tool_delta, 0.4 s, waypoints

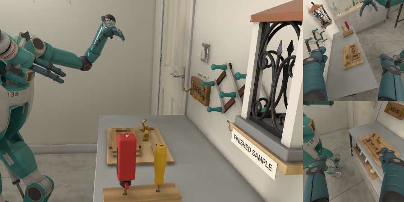R -350 159 869, 23 56 79, 96 -3 -26, 126, tips 0 -75 146, 12 74 147, -12 74 147. L -211 69 1388, 12 44 -89, -92 38 6, 126, tips 0 75 145, 12 -74 147, -12 -74 147. Base. Camera 471, 1 25 97, 100 -4 0

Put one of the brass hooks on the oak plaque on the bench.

R498504500500500500500 L499496503500500500500 B578472503
